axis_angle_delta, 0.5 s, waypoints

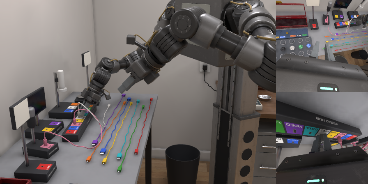R 571 -309 57, 58 11 -81, -20 98 0, 12. L 538 270 348, 46 -54 -71, -77 -64 0, 20. Base. Camera 832 1128 625, -35 -89 -31, -93 37 -2

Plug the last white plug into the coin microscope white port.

right position: -0.5 0.0 0.4; rotation: -0.21 0.98 -0.07 0.9; gripper: 2.7
left position: 0.0 0.0 0.0
base: 0.0 0.0 0.0
